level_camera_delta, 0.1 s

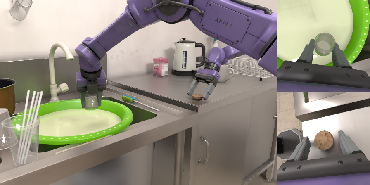R 263 294 1072, -50 77 -40, -62 0 78, 75. L -171 267 862, -11 90 41, 96 -2 29, 46. Camera 725, 0 26 97, 100 0 0

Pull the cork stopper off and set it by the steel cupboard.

R500500500500500500500 L486505496497493502486
